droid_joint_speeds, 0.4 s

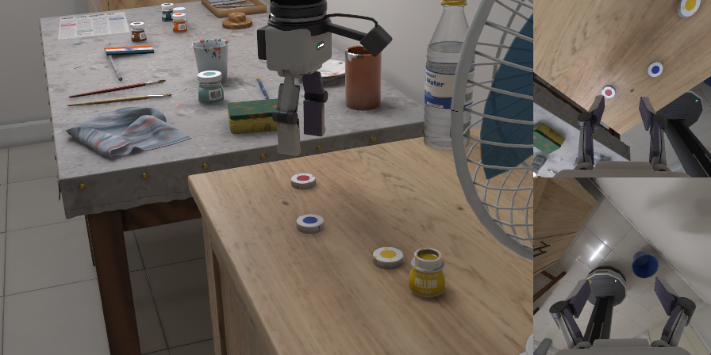R joints 130 0 64 0 -67 0, 679 -247 239, 0 0 -100, 0 -100 0, 96. L joints 135 48 85 -43 -48 -6, 522 566 83, 0 -1 -100, 0 -100 1, 56. Torso joints 583. Camera 898 -187 418, -45 79 -42, 88 47 -5

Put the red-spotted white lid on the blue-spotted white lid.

[0.00, 0.00, 0.00, 0.00, 0.00, 0.00, 0.00, -0.04, 0.18, -0.10, -0.10, -0.02, -0.11, 0.42, 0.000]
